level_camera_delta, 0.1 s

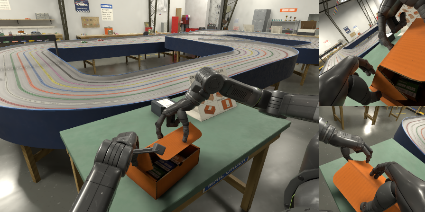R 47 362 544, -5 94 -34, -92 9 38, 71, tips 15 4 125, 24 89 125, 6 89 125, -10 40 66, -21 39 59. L -78 417 516, 10 91 41, 13 40 -91, 45, tips 16 -16 125, 23 -74 125, 6 -78 125, -10 -40 66, -22 -39 60. Base. Camera 534, 0 42 91, 100 -1 0

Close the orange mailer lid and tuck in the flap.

R506511494504500509499t500500500i500501500m500500500r500500500l500500500 L493496504487512506503t500501500i501496501m500499500r500499499l501500500 B500500500
